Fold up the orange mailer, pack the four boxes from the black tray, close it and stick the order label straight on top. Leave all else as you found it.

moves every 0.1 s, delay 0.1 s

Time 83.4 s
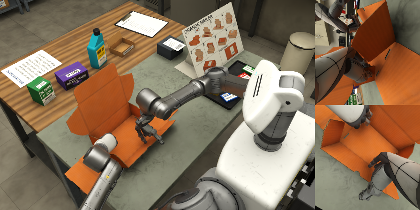C547 R493757439545582466434557550061t510498634i516604635m507547580r489543571e564712489 L438761436449573545434500424000t517457633i525444636m505445633r489446630e439714310

R499485501506499509500 Lt506459476
R499479500508498511500i500501500 Lt506459476
R501478497509496512500i500503499 Lt506459476
R502478494509494512500i500504499 Lt506459476
R503478493508494512500 Lt506459476
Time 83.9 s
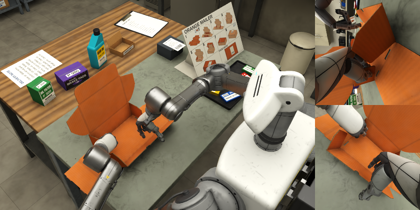C547 R492749439530593479423536553060t510498634i516602636m507547580r489543571e566710491 L438761436449573545434500425000t517457633i525444636m505445633r489446630e439713310

R503481488508495512500i500501500 Lt506459476
R503486481509496513500 Lt506459476
R502493470508499512500 Lt506459476
R502501459507502511500 Lt506459476
R500510455507503510500 Lt506459476
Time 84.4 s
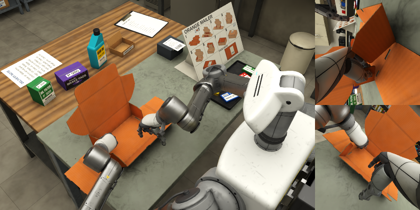C547 R493741429508600496415509552061t510498634i516604635m507547580r489543571e562711489 L438761436449573544434500424000t517457633i525444636m505445633r489446630e439713310

R497517456506503509500e470519468 Lt506459476
R492525464504502506500e477517472 Lt506459476
R487532473e486516477 Lt506459476
R490526485500500501500e495511486 Lt506459476
R496511495 Lt506459476
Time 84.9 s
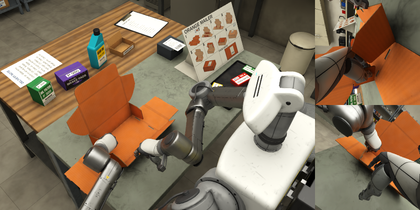C547 R488753409496600504417495555059t510498634i515600636m507547580r489543571e549721473 L438761436449573545434500424000t517457633i525444636m505445633r489446630e439714310

Ri501505500 Lt506459476
R501501501i501502500 Lt506459476
Lt506459476
Lt506459476
Lt506459476
R502499501i500499500 Lt506459476
Lt506459476m500510495
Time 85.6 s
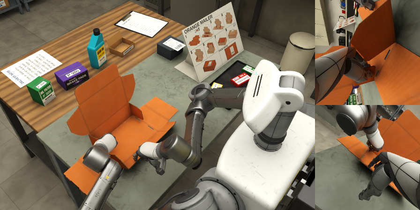C547 R488755409495600503417494555061t510498634i517605635m507547580r489543571e549722472 L438761436449573545434500424000t517457633i525444636m505445633r489446630e439713310

Lt506459476
Ri499499500 Lt506459476
Lt506459476
R503497499500499500500i499498500 Lt506459476
R506487496499497498500 L501506498497499496500t506459476
R508481494498495496500i500499500 L501506496495498495500t506459476
R508487495497490494500i501501500 L501506496495498494500t506459476
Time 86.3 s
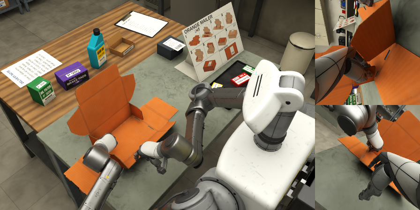C547 R489753408497600503415496553060t510498634i516603635m507547580r489543571e548722472 L438762436449574544435500424000t517457633i525444636m505445633r489446630e439713310

R507497498496486493500 L501506495495498494500t506459476
R506503500496485492500e508487517 L501505495495498494500t506459476
R505508500496486492500e509490515 L501505495495497494500t506459476
R503518500497490494500 L500505494495497494500t506459476
R501523502498495497500 L500506494495498495500t506459476
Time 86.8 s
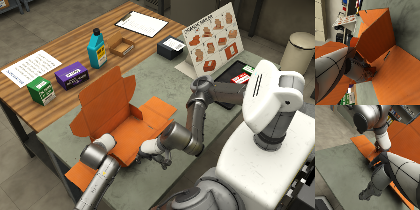C547 R493751407510599498406510531061t510498634i516604635m507547580r489543571e551717478 L438762434455581537437500422000t517457633i525445636m505445633r489446630e437709311

R496515504 Lt506459477
R492503507500500502500 L501505498498499498500t506459477
R491496508501501503500 Lt506459477
R491493508501502503500 Lt506459476
R491492507501502504500 Lt506459476
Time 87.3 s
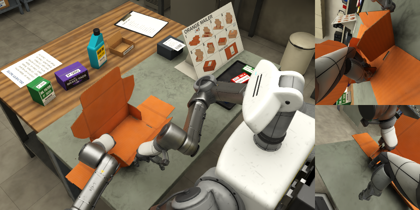C547 R490757409511599497405512528061t510498634i516604635m507547580r489543571e554718480 L438763433457584533438500421000t517457633i525445636m505445633r489446630e436707312

R491493508501502504500 Lt506459476
R491495508501502503500 Lt506459476
R490496508501502503500i499500500e499494503 Lt506459476
R490497508501502504500 Lt506459476
R490498509501502504500 Lt506459476
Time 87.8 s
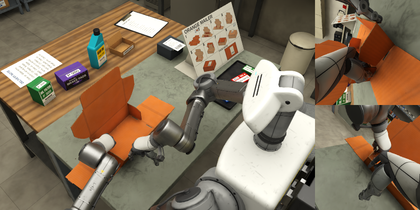C547 R484754414505600499405505531060t510498634i517603635m507547580r489543571e553715481 L438763433457584533438500421000t517457633i525445636m505445633r489446630e436707312

R490499509501501503500i500501500 Lt506459476
R491499508501501503500 Lt506459476
Ri500502500 Lt506459476
Lt506459476
Lt506459476
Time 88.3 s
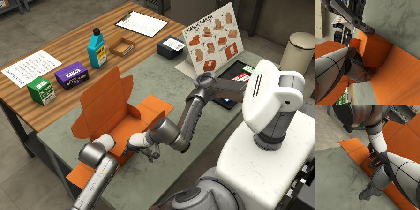C547 R479754418500600500406500533060t510498634i516602636m507547580r489543571e554715482 L438763433457584533438500421000t517457633i525445636m505445633r489446630e436707312

Ri499503499 Lt506459476
L501505498500499500500t506459476
L502505497503497505500t506459477
Ri500503499 L504506497506495509500t506459477
R500499500 L505506496508493511500t506459476
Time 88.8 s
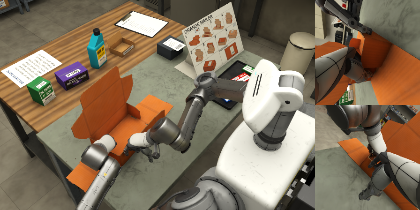C547 R479754418500600500406500533060t510498634i515603636m507547580r489543571e554715482 L438763433452580535440500420000t517457633i525445636m505445633r489445631e437710310

L504505496508494511500t506459476r500506497
L503505498506497508500t506459476m500511494
Ri500504500 L503504500503499505500t506459477i493527486
L503504500502499504500t506459477
L503505500502499504500t506459477
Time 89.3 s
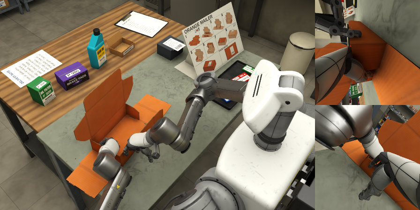C547 R479754417500600500406500533061t510498634i516603636m507547580r489543571e554715482 L439764432438568540446500416000t517457633i525445636m504445634r489445631e447725306

Ri501503499 L502506500502500503500t506459477
L502507500502500503500t506459476
Lt506459476m501511494
Lt506459476i493527485r500505498
Lt506459476
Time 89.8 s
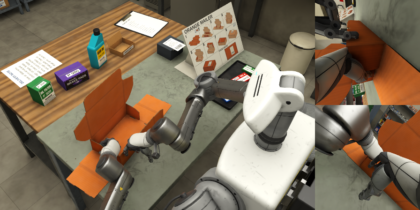C547 R479754417500600500406500533061t510498634i517603636m507547580r489543571e554715482 L439764432436564541446500416000t517458633i525445636m505445634r489445631e450729305

Lt506459476
Lt506459476i493527486
Lt506459476
R506498503t500502500i499499500 Lt506459476
R521493512499497502500t501505500i500495500 L501508499t506459476
R532488519498493504500t502508500i500490500e539491527 L501509499t506459476
R530489522498490506500t502510497i500489496e547487530 L501511500t506459476
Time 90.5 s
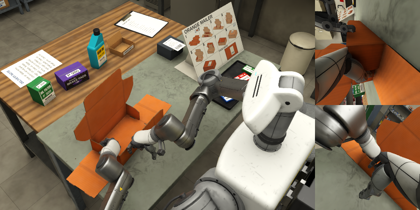C547 R484752421498600499405498530055t511502634i516600636m507547580r489543571e558715485 L439764432436564542446500416000t517458633i525445636m505445634r488445631e450729305

R522493522497487507500t502510493i500489492 L501512499t506459476
R516494521497485507500t503510490i500490490 L501513499t506458476
R513494520496485508500t502508492i500496495 L501514499t506458476
R513495520496485508500t501504496i500496496 Lt506458476
R513495521496485508500t500502498i500497498 Lt506458476
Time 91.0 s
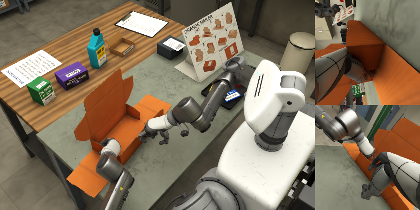C547 R495747432485599492401485506031t514518623i516584626m507547580r489543571e585707498 L440764432436564542446500416000t517458633i525445636m505445634r488446631e450729305

R513495521496485509500 Lt506458476
R513495521496485509500 Lt506458476
R513495521496485509500t499500503i500496499m500500499 Lt506458476
R512495521496485508500t500499501i500500499m500500499 Lt506458476
R512495521496485508500t500501499i500502500m500499500 Lt506458476
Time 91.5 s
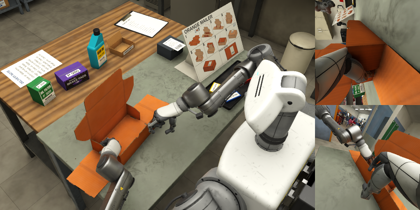C547 R501744443473594481407469479028t514519624i517579623m507547580r489543571e611696504 L440764433436564541446500416000t517458633i525445636m505445634r488446631e450729305

R510495521496485508500i500502500m500500501 Lt506458476
R506496522496485508500 L499514498t506458476
R501497523496485509500 Lt506458476
R499497523496485509500 L499514498t506458476
R500498524497485508500e478470505 Lt506458476
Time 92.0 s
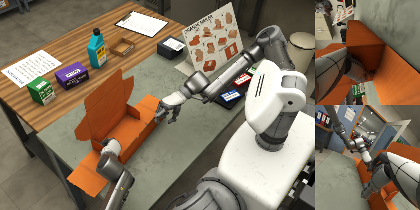C547 R505742454465587466423453457028t515520622i517581623m507547581r489543571e616676506 L440764433436564541446500416000t517458633i525445636m505445634r488446631e450729305

R500498524497485508500 Lt506458476
R500498523496485507500 Lt506458476
R500498522497484507500 Lt506458476
R500500522497484508500 Lt506458476
R499503521497485508500 Lt506458476
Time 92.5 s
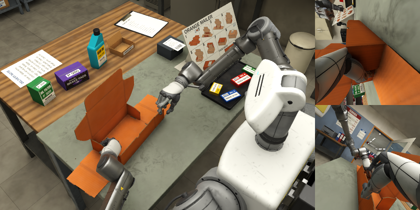C547 R506740466464579451446439441028t515520622i517581623m507547581r489543571e606667508 L440764433436564542446500416000t517458633i525445636m505445634r488446631e450729305

R498511518497486506500 Lt506458476
R496528508498490504500 Lt506458476
R492537502 Lt506459476
R484524508e475521497 Lt506458476
R478508515501502500500e478507497 Lt506458476
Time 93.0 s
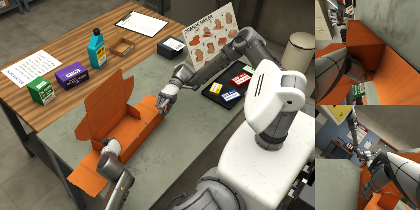C547 R504752472466574442463433436028t515520622i517581623m507547581r489543571e594677507 L440764433436564542446500416000t517458633i525445636m505445634r488446631e450729305

R475501513502504499500 Lt506458476
R474500508504505498500 Lt506459476
R471501502506506496500 Lt506459476
R473501499506506496500 Lt506458476
R484501498t500501500 Lt506458476
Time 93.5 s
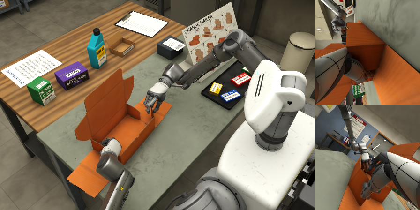C547 R490753477465579449455438435028t515520622i517581623m507547581r489543571e584679506 L440764433436564541446500416000t517458633i525445636m505445634r488446631e450729305

R495500499 Lt506459476
Lt506459476
Lt506458476
Lt506458476
Lt506458476
R498500499 Lt506459476
Lt506459476
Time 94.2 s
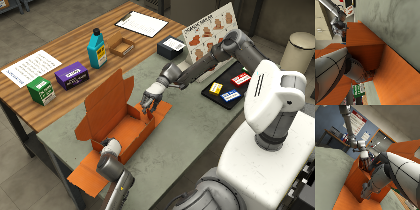C547 R487753477465580451453440435028t515520622i517581623m507547581r489543571e582679506 L440764433436564541446500416000t517458633i525445636m505445634r488446631e450729305

Lt506459476
Lt506458476
Lt506458476
R499500499 Lt506459476
R491501494501500499500 Lt506459476
R480501488502500498500 Lt506459476
R476500481502500498500 Lt506458476
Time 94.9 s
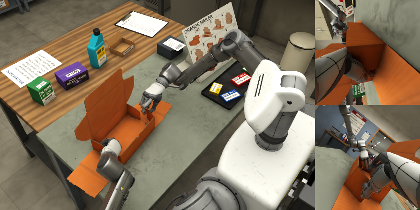C547 R486753476465580452453440435028t515520622i517581623m507547581r489543571e581679505 L440764433436564541446500416000t517458633i525445636m505445634r488446631e450729305

R480500477 Lt506458476
R487500475t500502501 Lt506459476
R493499475 Lt506459476
R498499476 Lt506459476
R501500478t500501500e501498500 Lt506458476
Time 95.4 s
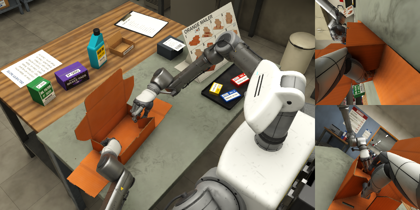C547 R477753464467582453452443434027t515521623i517581623m507547581r489543571e575680504 L440764433436564542446500416000t517458633i525445636m505445634r488446631e450729305

R504500482t500501499e503500501 Lt506459476
R506500485e506501501 Lt506459476
R507500488t500500499 Lt506459476
R506500491500500500500 Lt506459476
R504500495 Lt506459476
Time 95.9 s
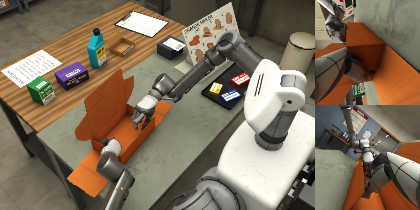C547 R479753455466582453452442434027t515521622i517581623m507547581r489543571e577679504 L440764433436564542446500416000t517458633i525445636m505445634r488446631e450729305

Lt506459476
R496500515 Lt506459476
R491501536 Lt506459476
R498501547 Lt506459476
R511501549 Lt506459476
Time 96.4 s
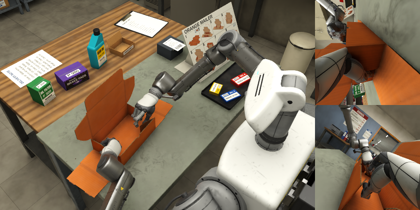C547 R479753461466582453452442434027t515521622i517581623m507547581r489543571e576679504 L440764433436564542446500416000t517458633i525445636m505445634r488446631e450729305

R516498543503504497500t500499500 Lt506459476
R515495534507509492500 Lt506459476
R513492528509511490500 Lt506458476
R512492527510512489500e514468504 Lt506458476
R511492528510512489500e511468502 Lt506459476
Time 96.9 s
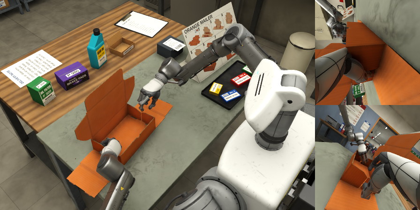C547 R486752483469588464440453435028t515520622i517581623m507547581r489543571e583672506 L440764433436564542446500416000t517458633i525445636m505445634r488446631e450729305

R511492528509512489500e508469500 Lt506459476
R512494529509512489500 Lt506459476
R512496531510512490500 Lt506459476
R510506535508510491500 Lt506459476
R508520537506507493500 Lt506459476
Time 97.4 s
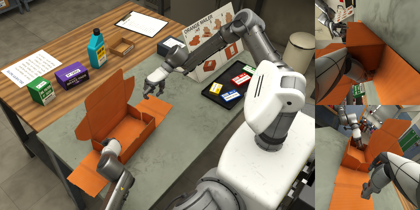C547 R493749501482597486419477446028t515520622i517581623m507547581r489543571e588656507 L440764433436564542446500416000t517458633i525445636m505445634r488446631e450729305

R505533533504504496500 Lt506459476
R503542524 Lt506459476
R501533513 Lt506459476
R500515504 Lt506459476
Lt506458476
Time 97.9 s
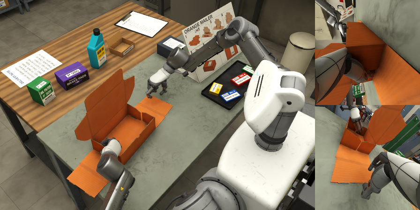C547 R496765516488599492414486451028t515520622i517581623m507547581r489543571e584666506 L440764433436564542446500416000t517458633i525445636m505445634r488446631e450729305

Lt506459476
Lt506459476
R501502498 Lt506459476
R503506497500501500500 Lt506459476
R505509496500502500500 Lt506459476
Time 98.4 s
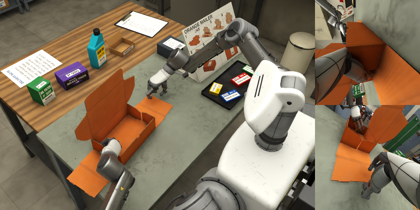C547 R496766516488599493414486451028t515520622i517581623m507547581r489543571e584666507 L440764433436564542446500416000t517458633i525445636m505445634r488446631e450729305

R506509495 Lt506459476
R504506497500501500500 Lt506459476
R501502498 Lt506459476
R498501497 Lt506459476
R496501494 Lt506459476
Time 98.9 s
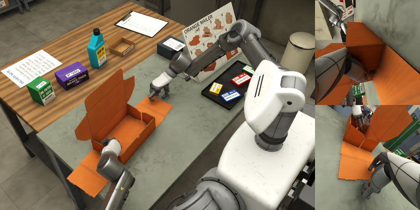C547 R499769515487599493413486453028t515520622i517581623m507547581r489543571e587668507 L440764433436564542446500416000t517458633i525445636m505445634r488446631e450729305

R495501492t500500501 Lt506459476
R494501493 Lt506459476
R494501493t500501501 Lt506459476
R495501492 Lt506459476
R496501493 Lt506459476
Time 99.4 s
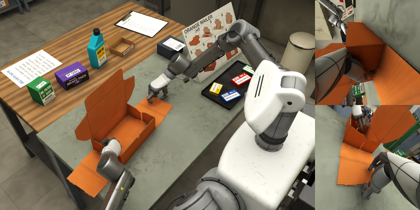C547 R497769512488599494413486453029t514519622i517581623m507547581r489543571e586668507 L440764433436564542446500416000t517458633i525445636m505445634r488446631e450729305

Lt506458476
R498500496t501506500 Lt506458476
R499496497t501508500 Lt506458476
R498490497t502509500 Lt506458476
R498485496t502510499 Lt506458476
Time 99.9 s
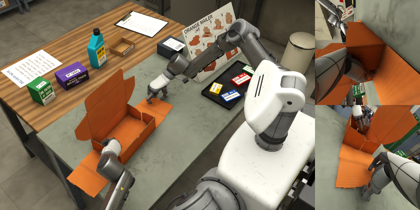C547 R496768510488599494413486452033t514515623i517581623m507547581r489543571e586667507 L440764433436564542446500416000t517458633i525445636m505445634r488446631e450729305

R496482494499500502500t502511498 Lt506458476
R495479493497500504500t502512498 Lt506458476
R495484493497500504500 Lt506458476
Rt503513498 Lt506458476
Rt503514497 Lt506458476
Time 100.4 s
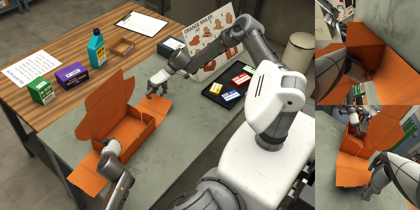C547 R495759509484598492414482453032t514516623i517581623m507547581r489543571e589663507 L440764433436564542446500416000t517458633i525445636m505445634r488446631e450729305

Lt506458476
Rt503514498 Lt506458476
Rt503514498 Lt506458476
Rt503514498 Lt506458476
Rt503514498 Lt506458476
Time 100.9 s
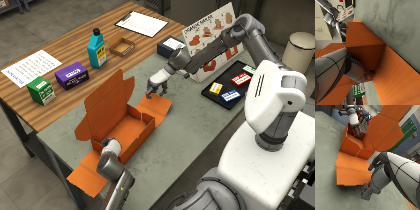C547 R495759509483598492414481453030t514518622i517581623m507547581r489543571e589662507 L440764432435564542446500416000t517458633i525445636m505445634r488446631e450729305

R494494491498500503500 Lt506458476
R491485485495500508500t503514498 Lt506458476r501505498
R488488480494500510500 Lt506458476
R487498478494500510500t502512499e509521501 Lt506458476
R486499477494500509500t502510501e505519501 Lt506458476
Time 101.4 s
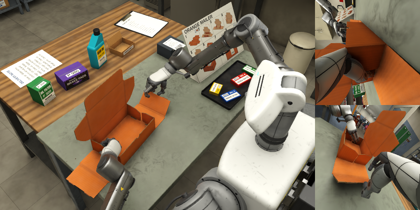C547 R493754505475596487416472454025t515523620i517581623m507547581r489543571e593664508 L440764432435564542446500416000t517458633i525445636m505446634r489446631e450729305

R486489480496501507500t501503502 Lt506458476
R488477481498501504500t500500501 Lt506458476
R486472478t500501500m500499499 Lt506458476
R482471474500500500500t500501499 Lt506458476
R479474470500500499500t500501499m500499499 Lt506458476
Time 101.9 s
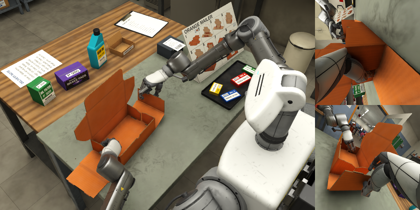C547 R486746494466592482419461456023t515525623i517581623m507548581r489543571e595665508 L440764432435564542446500416000t517458633i525445636m505446634r489446631e450729305

R476480466501500498500t500500499 Lt506458476
R474487463502500496500t500499500 Lt506458476
R474497462503500495500t500499500 Lt506458476
R474505463503500493500t500499500 Lt506458476
R478511469504500492500t500499500 Lt506458476
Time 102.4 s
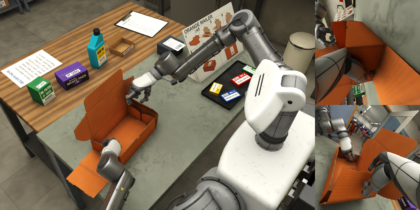C547 R473737475471594485417467455024t515523622i517581623m507547580r489543571e584658506 L440764432435564542446500416000t517458633i525445636m505445634r489446631e450729305

R483514476505500492500t500499501 Lt506458476
R489516485504500493500t500499501 Lt506459476
R494517492504500493500 Lt506459476
R497517498504500493500 Lt506459476
R500516501504500493500 Lt506459476
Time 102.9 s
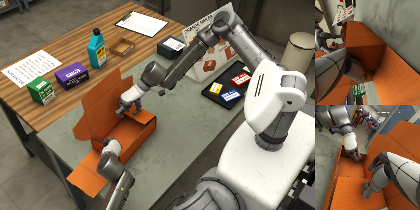C547 R466745464485599492414483453027t515521622i517581623m507547580r489543571e565652500 L440764433435564542446500416000t517458633i525445636m505446634r489446631e451729305

R504501507500500500500 Lt506459476
R509482513496500508500t500498500 Lt506459476
R516476522493500513500 Lt506459476
R521481529492500514500 Lt506459476
R524489535493500514500 Lt506459476
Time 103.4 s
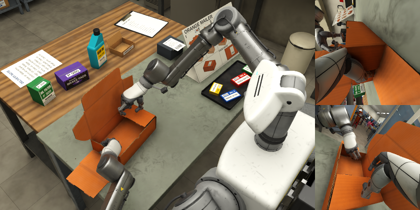C547 R470742469481598490415478453027t515521622i517581623m507547580r489543571e572653503 L440764433435564542446500416000t517458633i525445636m505445634r489446631e450729305

R526496538493500512500 Lt506459476
R527502539494498509500 Lt506459476
R526507539496497506500 Lt506459476
R526510538497496505500 Lt506459476
R527510536497495504500 Lt506459476
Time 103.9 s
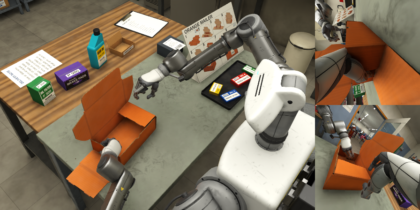C547 R483740489463590479422457455027t515520622i517581623m507547580r489543571e595664508 L440764433435564542446500416000t517458633i525445636m505446634r489446631e451729305

R530508534498492503500 Lt506459476
R532506531498489503500 Lt506459476
R523504521498492502500 Lt506459476
R509502508 Lt506459476
Lt506459476
